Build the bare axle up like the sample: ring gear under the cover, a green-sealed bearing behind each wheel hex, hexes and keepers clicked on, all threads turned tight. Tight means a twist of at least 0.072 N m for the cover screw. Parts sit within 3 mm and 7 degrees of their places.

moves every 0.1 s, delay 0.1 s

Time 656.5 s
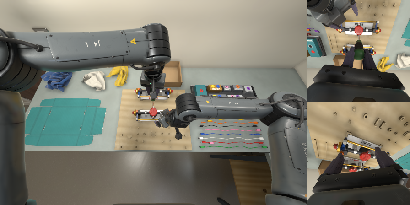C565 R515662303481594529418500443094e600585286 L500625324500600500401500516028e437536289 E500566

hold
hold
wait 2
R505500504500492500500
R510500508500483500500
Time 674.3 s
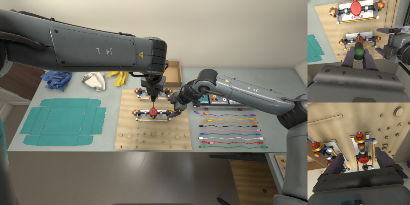C565 R525662318466594500500500400094e610580281 L500628324499600499586500450028e449519279 E500566

L500504500501559500500e500500501
L500504500501559500500e500501501
L500504500501559500500e498503502
L499504500501559500500e498501501
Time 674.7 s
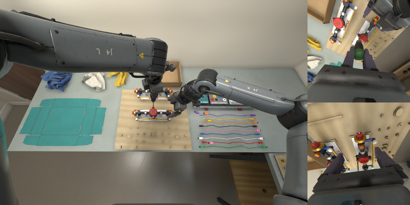C565 R525663318466594500500500400094e610580281 L500628324499600500515500401028e449520279 E500566

L500504500500559500500e499500500
L500504500500558500500e500500500
L500504500501559500500e500499499
L499504500501559499500e501497497
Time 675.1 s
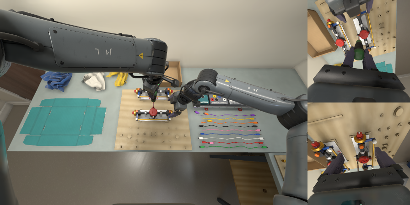C565 R525663318465594500499500400094e610580281 L500628324499600501432500427028e449519279 E500566

L499504500500555499500e505494495
L500504500501534500500e506496496
L501504499501512501500
L500504499501502500500
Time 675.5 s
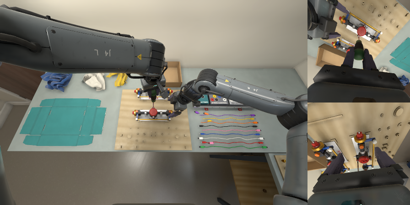C565 R525663318466594500499500400094e610580281 L500628324500600501404500470028e451517277 E500566

hold
hold
L500498500500496500500
L500493500500489500500
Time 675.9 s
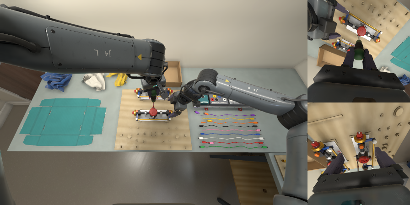C565 R525662318466594500499500400094e610580281 L500628324500600501405500470028e451517277 E500566

L500493500500470500500e490505506
L500497500500452500500e484514513
L500500500500444500500
L500500500500443500500
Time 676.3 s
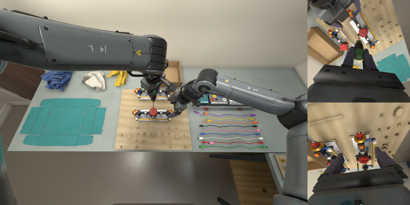C565 R525662318466594500499500400094e610580281 L500626324500600501443500418028e445521281 E500566

L500500500500443500500
L500500500500443500500
L500500500500443500500
L500501500500443500500
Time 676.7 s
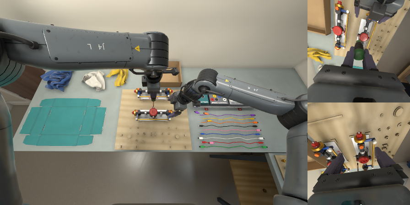C565 R525662318466594500499500400094e610580281 L500626324499600500516500401028e442526285 E500566

L500501501500442500500
L500500500499442500500e497510505
L500500500500443500500
L500500500500443501500
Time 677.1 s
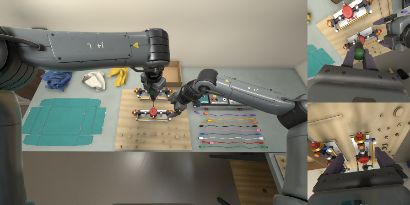C565 R525662318466594500499500400094e610580281 L500626324500600499592500460028e439533288 E500566

L500500500500443500500e497508504
L501500500500442500500e498501501
L500500500500442500500e498502501
L500501500500443500500e499500500
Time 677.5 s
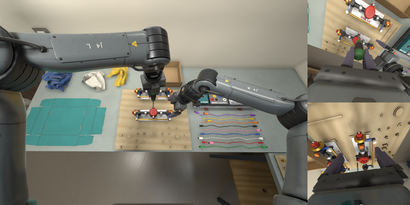C565 R525663318465594500499500400094e610580281 L500627324500600499594500535028e438536289 E500566

L500500499500443500500e498500500
L501499500500443500500e497499499
L500500500500442500500e498503501
L500500500500442500500e499501500
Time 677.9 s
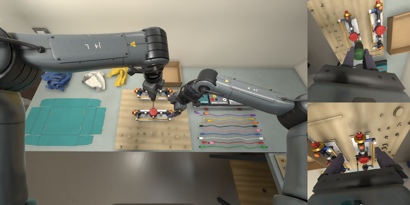C565 R525663318466594500500500400094e610580281 L500627324501600500521500598028e437537290 E500566

L500500500500443500500e499498499
L500500500500443500500e499500500
L500500500500442499500e500499500
L500500500500442500500e499501500
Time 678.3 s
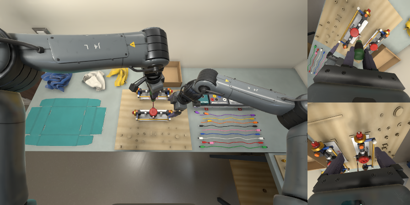C565 R525662318466594500499500400094e610580281 L500627323501600501447500585028e436536290 E500566

L500499501500443500500
L500500500500447500500e499507503
L500500500499467500500
L500500500500489500500
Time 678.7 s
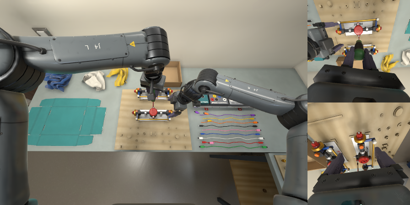C565 R525662318465594500499500400094e610580281 L500627324500600501402500518028e436539291 E500566

L500500500
hold
L500500500
L501504500
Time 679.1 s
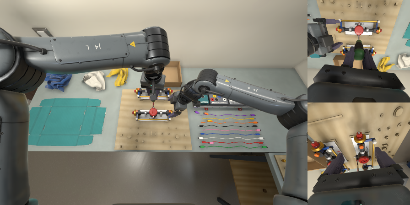C565 R525663318466594500499500400094e610580281 L500627324500600501401500516028e436539291 E500566

L501508500500504500500
L501506500500524500500e502495498
L500504499500547500500e502488495
L500504499500557499500e503488495
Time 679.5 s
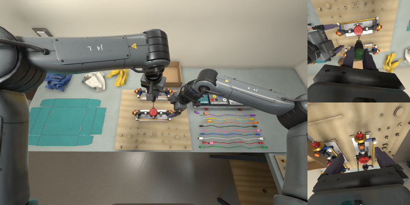C565 R525663318465594500499500400094e610580281 L501628324501600501409500541028e437538290 E500566

L500504499500559500500e504488495
L500504499501559500500e506487494
L500504499501559500500e507487493
L499504499501559500500e508487493
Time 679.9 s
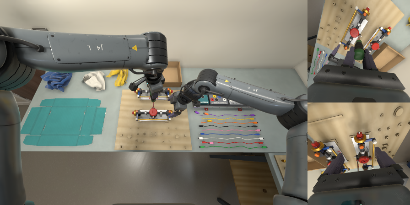C565 R525663318466594500500500400094e610580281 L501628324502600499486501599028e440530287 E500566

L499504499501559500500e509487493
L499504499501559500500e511487492
L500504500501559500500e513487491
L500504500501559500500e514487491
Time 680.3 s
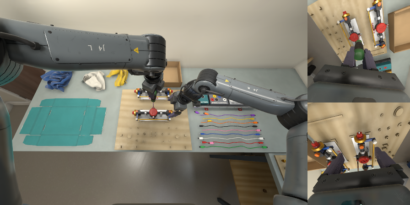C565 R525662318466594500500500400094e610580281 L500628324501600498568501573028e444524283 E500566

L500504500502559500500e514487490
L499504500502559500500
L499504499501559499500e507494495
L499504499501559499500e502500500
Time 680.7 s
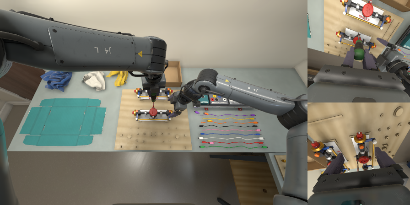C565 R525662318466594500499500400094e610580281 L500628324500600498600500492028e449519279 E500566

L500504500501559500500e500502502
L500504500501559500500e500503502
L500504500501559499500e499502502
L499504500501559499500e500500500
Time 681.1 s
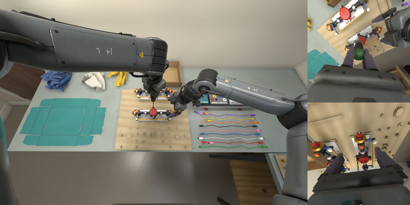C565 R525662318466594500499500400094e610580281 L500628324499600499556500417028e449520279 E500566

L500504500501559500500e501500500
L500504500501559500500e499502501
L499504500501559500500e499501501
L499505500501559500500e498501501
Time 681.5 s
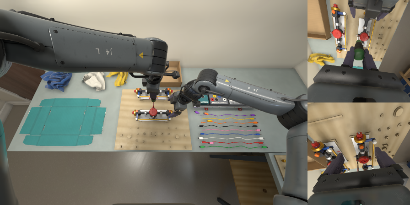C565 R525662318466594500500500400094e610580281 L500628324499600500470500405028e449519279 E500566

L499505500501559500500e500499500
L499505500501559500500
L500505500501554500500
L500505500501534500500
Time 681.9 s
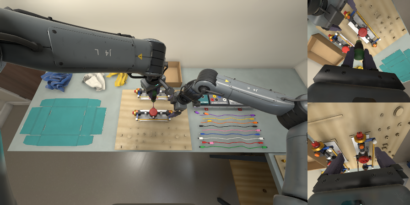C565 R525663318465594500499500400094e610580281 L500628324500600500408500461028e451517277 E500566

hold
hold
hold
L500499499501497500500
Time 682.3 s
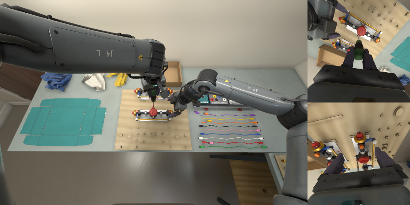C565 R525663318466594500499500400094e610580281 L500628324500600500404500471028e452517277 E500566

L500494499501489500500
L500494500500470500500e488506507
L500498500500452500500e479520518
L500500500500445500500
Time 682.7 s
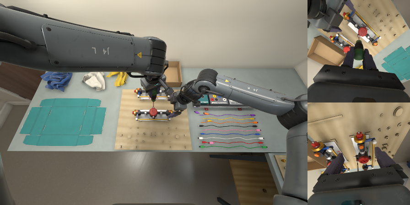C565 R525663318466594500500500400094e610580281 L500627324500600501419500441028e449517278 E500566

L499499500500443500500
L500499500500443500500
L500500500500443500500
L500501500500443500500
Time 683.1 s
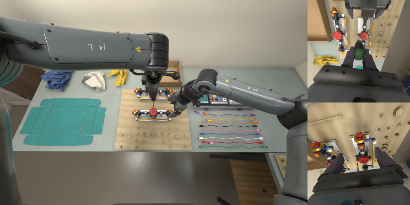C565 R525662318466594500499500400094e610580281 L500626324499600500505500400028e442527285 E500566

L500501500500442500500
L500500500500442500500
L500500500500443500500e496510505
L500500500500443500500
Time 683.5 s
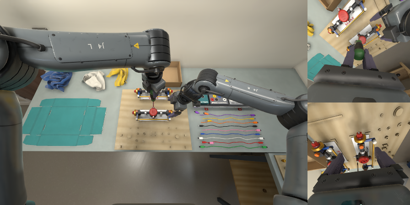C565 R525663318466594500499500400094e610580281 L500627324499600499580500441028e439533288 E500566

L500500500500443500500e496509504
L500501500500443500500e498505502
L501500500500442500500e498503501
L501500500500442500500e499499500
